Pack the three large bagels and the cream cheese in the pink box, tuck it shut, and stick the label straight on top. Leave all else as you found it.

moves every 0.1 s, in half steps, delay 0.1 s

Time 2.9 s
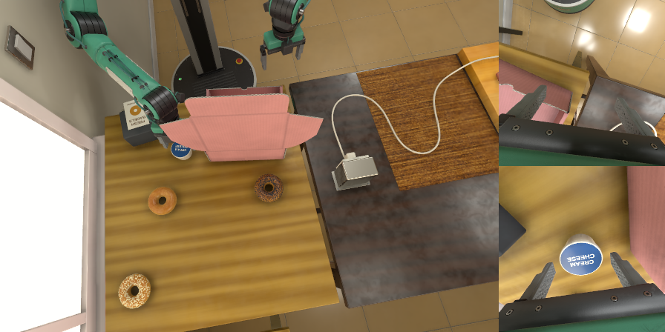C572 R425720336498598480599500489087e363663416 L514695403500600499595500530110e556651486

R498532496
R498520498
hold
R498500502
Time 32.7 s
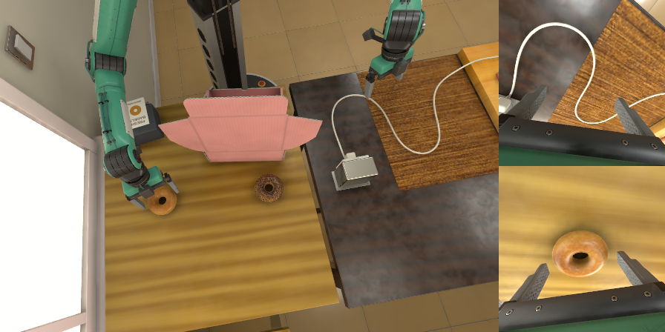C572 R412723292513595473590500544110e375677395 L596696376516597483587494549110e612652475

R504530496
R502516498
R502506498
R502502500500500500460
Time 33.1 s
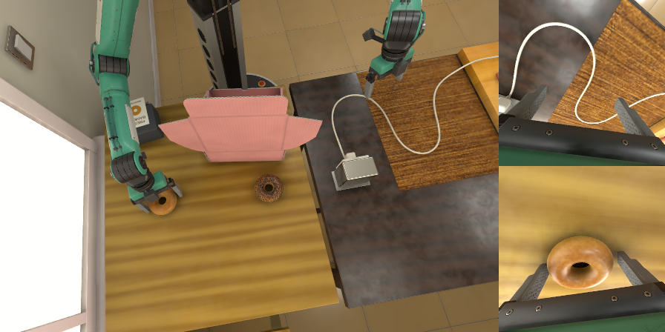C572 R413728291513595473590500544110e377678394 L596696376516597483587494549110e612652475

R500500502500500500460
R500498504500500500473
R500498504
R500498502500500500497
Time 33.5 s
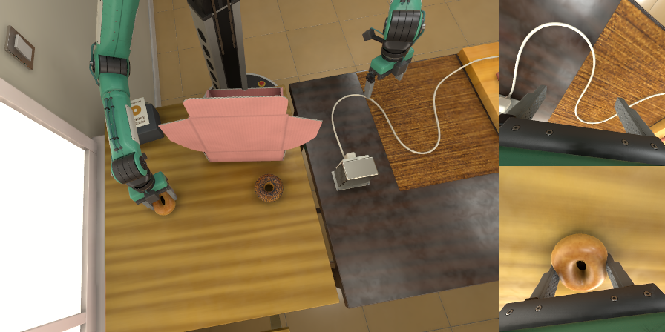C572 R413728291513595473590500544068e377678394 L596696376516597483587494549110e612652475

hold
hold
R500482504
R500462504
